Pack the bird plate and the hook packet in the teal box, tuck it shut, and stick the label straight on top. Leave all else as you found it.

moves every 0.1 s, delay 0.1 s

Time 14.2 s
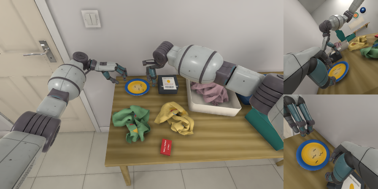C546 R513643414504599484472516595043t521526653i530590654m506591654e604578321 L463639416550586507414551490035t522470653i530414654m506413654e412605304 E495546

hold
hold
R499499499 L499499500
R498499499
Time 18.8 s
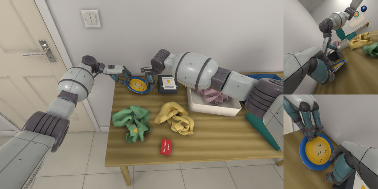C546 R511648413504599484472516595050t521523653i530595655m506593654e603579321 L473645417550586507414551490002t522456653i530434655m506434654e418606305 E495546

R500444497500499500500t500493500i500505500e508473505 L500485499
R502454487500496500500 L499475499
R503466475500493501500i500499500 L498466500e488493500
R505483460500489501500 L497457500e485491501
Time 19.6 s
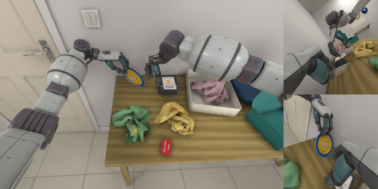C546 R514623389505599489449512585065t521515653i530601654m506601654e625570311 L469617416550586507414550490000t522454652i530436654m506435654e408600305 E495546

R506501442501482503500 L484469477500501500500
R506501441501482502500 L489481464500502500500
R507500441501482502500e530495471 L494485455500503499500
R507501442501482502500e528493471 L497489449499503499500
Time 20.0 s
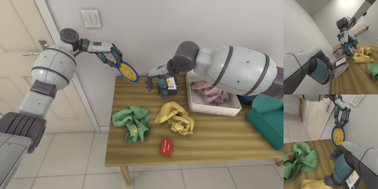C546 R517623365504600494428507570065t521515653i530601654m506601654e639569298 L463605405549587507414550492000t522454652i530436654m506435654e398606297 E495546

R507500442500483502500e527493471 L498489448499504499500
R507500442500483502500e525494471 L498490448499504499500
R507501441500482502500e524494471 L497491448499504499500t500494498m500503498
R507501442501482503500e522493470 L497489448
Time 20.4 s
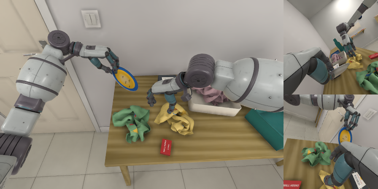C546 R521623341503600498413503550065t521515653i530601654m506601654e650567286 L462601383550587505413550495000t522454652i530436654m506435654e388614284 E495546

R507503443501483502500e521493471 L498490451499503499500
R506511451500485502500e516496475 L499493467499503499500
R504522463500488502500
R502538481 L500501500
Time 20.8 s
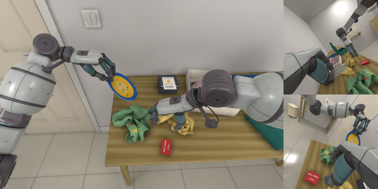C546 R523625319500600501404500528065t521515653i530601654m506601654e657565276 L461597366550586503413550498000t522454652i530436654m505436653e383617276 E495546

R501549493499498500500
R500536499499499500500
hold
R500500499
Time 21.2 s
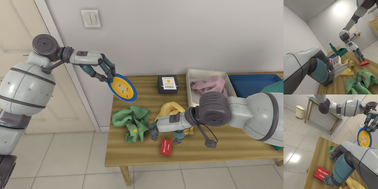C546 R524640315499600500403499525065t521515653i530601654m506601654e656570274 L461597366550586502414550498000t522454652i530436654m505436653e383617275 E495546

hold
hold
hold
R500500501 L500501501
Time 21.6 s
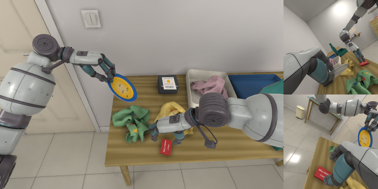C546 R524640315499600500403499525065t521515653i530601654m506601654e656570274 L461597366550586502414551498000t522454652i530436654m505436653e383617276 E495546

R500500501
hold
hold
R505520498500499500500
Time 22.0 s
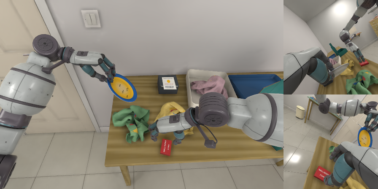C546 R524640315499600500403499525065t521515653i530601654m506601654e656570274 L461597366551586502414551498000t522454652i530436654m505436653e383617276 E495546

R509539497
R508541497 L501501500
R504527498e498506499
R501514499
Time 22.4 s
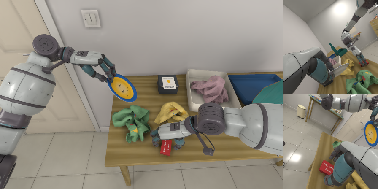C546 R526654314499600500403499524065t521515653i530601654m506601654e656574272 L462597366550586502414550498000t522454652i530436654m505436653e383617276 E495546

hold
hold
hold
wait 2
Rt500504500i500496500m500497500
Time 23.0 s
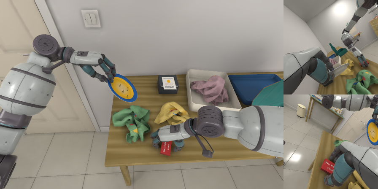C546 R526655314499600500403499524065t521515653i530601654m506601654e656574272 L462597366550586502414551498000t522454652i530436654m505436653e383617276 E495546

Rt500506500i500495500m500495500
Ri500495500
Rt500505500i500495500m500495500
Rt500504500i500495500m500495500
Ri500495500m500495500
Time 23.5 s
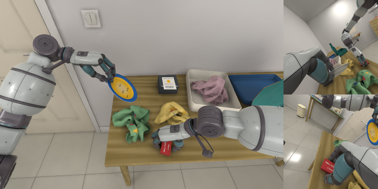C546 R526655314499600500403499524054t521520653i530595654m506595654e656574272 L462597366550586502414551498000t522454652i530436654m505436653e383617276 E495546

Rt500504500i500495500m500495500
Rt500504500i500495500m500495500
Rt500504500i500495500m500495500
Rt500504500i500495500m500495500
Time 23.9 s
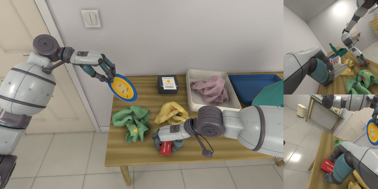C546 R526655314499600500403499524044t521524653i530589654m506589654e656574272 L462597366550586502414551498000t522454652i530436654m505436653e383617276 E495546

Rt500499500i500495500m500495500
Rt500502500i500499500m499500500
Rt500506499i500498499m500500499
Rt501511498i500497499m500500499
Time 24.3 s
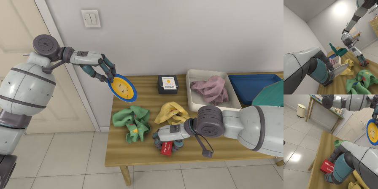C546 R526655314499600500403499524042t521523653i530586655m505586654e656574272 L462597366550586502414551498000t522454652i530436654m505436653e383617276 E495546

R500496500t501511498i500496499m500498499
R500486500i500494499m500496499 Lt499494498m501502499
R500471501
R500457501
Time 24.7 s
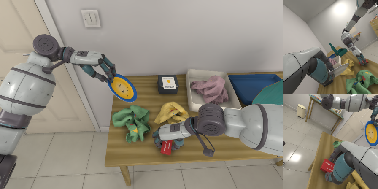C546 R526649314499600500403499524040t522526653i530586654m506586654e657572271 L462597366551586502414551498000t521454652i530436654m506436654e383617275 E495546

R500448502t500509499
R500445503
R500445506e503478504
R500446508500501499500
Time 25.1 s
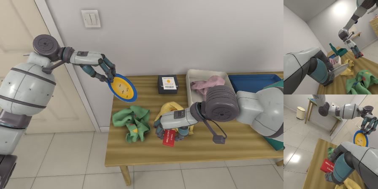C546 R527627316499600501403499524040t521526653i530586654m506586654e659564272 L462598366551586502414551498000t521454652i530436654m506436654e383617276 E495546

R501448511500502500500
R501452516499502500500
R502457524499503500500
R502463531500503500500
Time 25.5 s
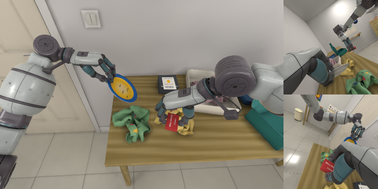C546 R527607323500600501404499527040t521526653i530586654m506586654e658558276 L462598366550586502414551498000t521454652i530436654m506436654e383617276 E495546

R503469538500504500500e492491517
R504474544500504500500e490492519
R504477548500504500500e488495521
R504478551500505500500e486496522
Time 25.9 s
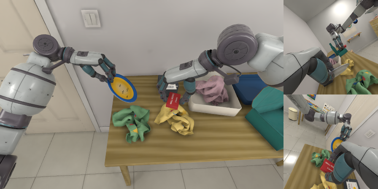C546 R529594340499600500405499532040t521526653i530586654m506586654e654554283 L462597366550586502414550498000t521454652i530436654m506436654e383617276 E495546

R504479551500505500500e485497523
R504478552501505500500e484496523
R503484540501504499500e487497518
R501492520e494497509
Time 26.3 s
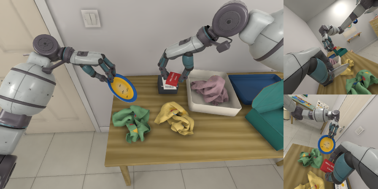C546 R530586361500600500408500538040t521526653i530586654m506586654e648553292 L462598366550586502414550498000t521454652i530436654m506436654e383617275 E495546

R500499504
R501501498
hold
hold
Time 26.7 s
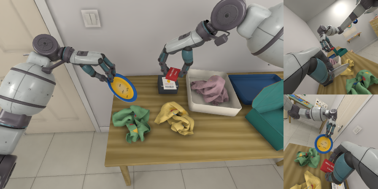C546 R530585362500600501408500539040t521526653i530586654m506586654e647553293 L462597366550586502414551498000t521454652i530436654m506436654e383617276 E495546

hold
R499501500
hold
hold
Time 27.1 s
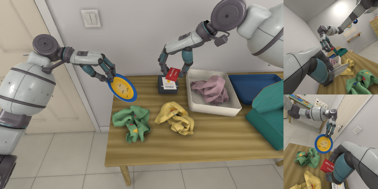C546 R530586362500600501408500539040t521526653i530586654m506586654e647553292 L462597366550586502414551498000t521454652i530436654m506436654e383617276 E495546

R500500499
hold
hold
Lt501493498 B500499500
B499498501
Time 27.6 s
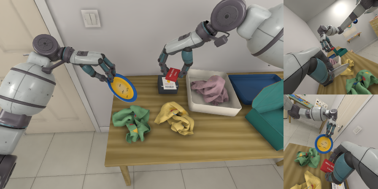C546 R530586361500600501408500539040t521526653i530586654m506586654e647553292 L462597366550586502414551498000t521454652i530436654m506436654e383617276 E495546

B498496501
B497493501
B496491502
B495490503
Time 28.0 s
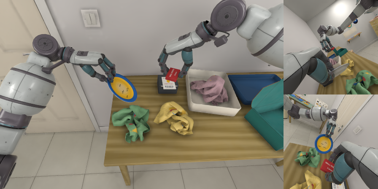C546 R530586361500600501408500539040t521526653i530586654m506586654e648553292 L462597366551586502414551498000t522454652i530436654m506436654e384617275 E495546

B495489503
B494487503
B493485503
B492483504
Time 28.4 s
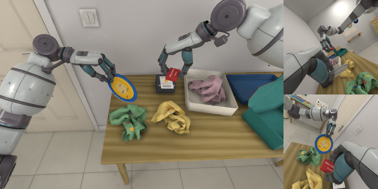C546 R530586361500600501408500539040t521526653i530586654m506586654e649553292 L462597366551586502414551498000t522454652i530436654m506436654e384617275 E495546

B492481504
B491479505
B490478505
B489477506
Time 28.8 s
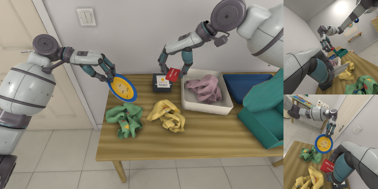C546 R530586361500600501408500539040t521526653i530586654m506586654e648553292 L462597366551586502414551498000t522454652i530436654m506436654e384617275 E495546

B489475506
B488473506
B487472506
B487471507
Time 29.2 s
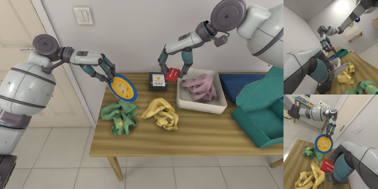C546 R530586361500600501408500539040t521526653i530586654m506586654e648553293 L462597366551586502414551498000t522454652i530436654m506436654e383617276 E495546

B486470507
B486468507
B485467507
B485466508
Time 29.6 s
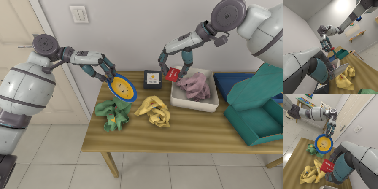C546 R530586361500600501408500539040t521526653i530586654m506586654e649553292 L462597366551586502414551498000t522454652i530436654m506436654e385617275 E495546

B484465509
B484463509
B483463509
B483462508
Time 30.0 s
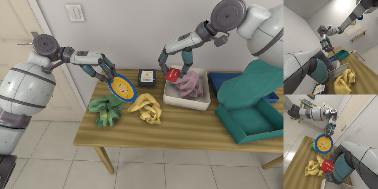C546 R530586361500600501408500539040t521526653i530586654m506586654e649553292 L462597366551586502414551498000t522454652i530436654m506436654e385617274 E495546

B483461509
B482460509
B482460509
B482459509
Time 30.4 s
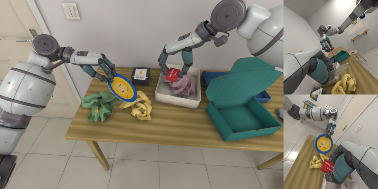C546 R530586361500600501408500539040t521526653i530586654m506586654e649553292 L462597366551586502414551498000t522454652i530436654m506436654e385617274 E495546

B482459510
B481459510
B481458510
B481458510
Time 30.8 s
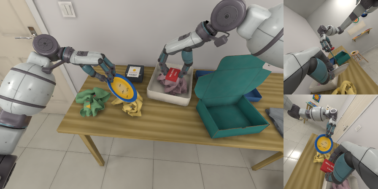C546 R530586361500600501408500539040t521526653i530586654m506586654e649553292 L462597366551586502414551498000t522454652i530436654m506436654e385617274 E495546

B481458510
B481457509
B481457510
B481458510
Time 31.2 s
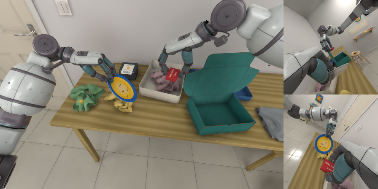C546 R530586361500600501408500539040t521526653i530586654m506586654e649553292 L462597366551586502414551498000t522454652i530436654m506436654e385617274 E495546

B481458510
B481458509
B482458510
B482459510
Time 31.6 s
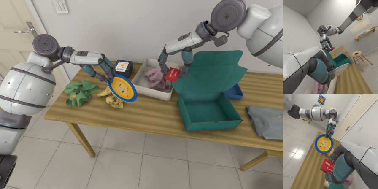C546 R530586361500600501408500539040t521526653i530586654m506586654e649553292 L462597366551586502414551498000t522454652i530436654m506436654e385617274 E495546

B482460509
B482460509
B482460509
B482461509
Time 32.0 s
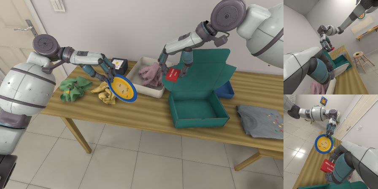C546 R530586361500600501408500539040t521526653i530586654m506586654e649553292 L462597366551586502414551498000t522454652i530436654m506436654e385617274 E495546

B483462509
B484463509
B484464508
B484465508
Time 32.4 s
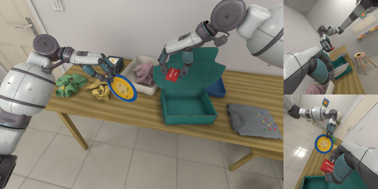C546 R530586361500600501408500539040t521526653i530586654m506586654e649553292 L462597366550586502414551498000t522454652i530436654m506436654e385617275 E495546

B485466508
B485468508
B486469507
B486470507
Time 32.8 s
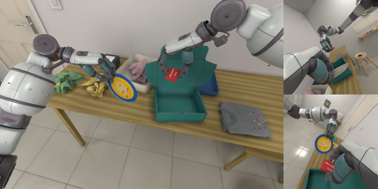C546 R530586361500600501408500539040t521526653i530586654m506586654e649553292 L462597366550586502414550498000t522454652i530436654m506436654e384617275 E495546

B487471507
B488472506
B488474506
B489475506
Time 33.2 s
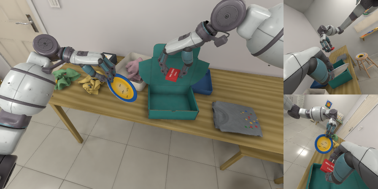C546 R530586361500600501408500539040t521526653i530586654m506586654e648553292 L462597366551586502414551498000t522454652i530436654m506436654e384617275 E495546

B490477505
B490478505
B491480505
B492482504
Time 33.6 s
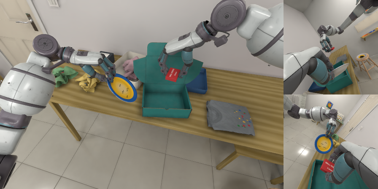C546 R530586361500600501408500539040t521526653i530586654m506586654e648553292 L462597366550586502414551498000t522454652i530436654m506436654e384617275 E495546

B492484503
B493485503
B494487504
B495489503
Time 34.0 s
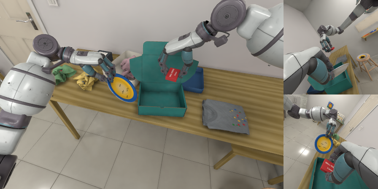C546 R530586361500600501408500539040t521526653i530586654m506586654e647553292 L462597366550586502414551498000t522454652i530436654m506436654e383617276 E495546

B496491502
B497492501
B497494501
B498496501
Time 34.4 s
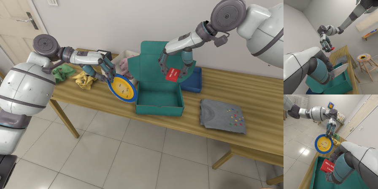C546 R530586361500600501408500539040t521526653i530586654m506586654e648553292 L462597366550586502414551498000t522454652i530436654m506436654e383617275 E495546

hold
hold
hold
hold
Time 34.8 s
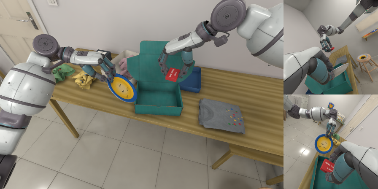C546 R530586361500600501408500539040t521526653i530586654m506586654e647553292 L462597366550586502414551498000t522454652i530436654m506436654e383617276 E495546

hold
hold
L521503507
L542507514
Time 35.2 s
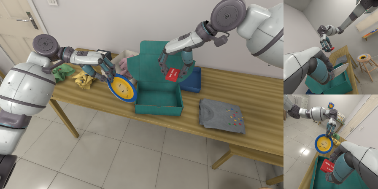C546 R530586361500600501408500539040t521526653i530586654m506586654e647553293 L462597366550586502414550498000t522454652i530436654m506436654e385617277 E495546

L553510518
L553509519
L552508518
L551508517
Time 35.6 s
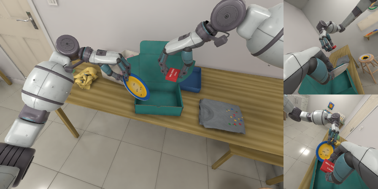C546 R530586361500600501408500539040t521526653i530586654m506586654e647553292 L483601374550586501414551498000t522454652i530436654m506436654e398618286 E495546

L551508517
L552509517
L550511517
L546513516
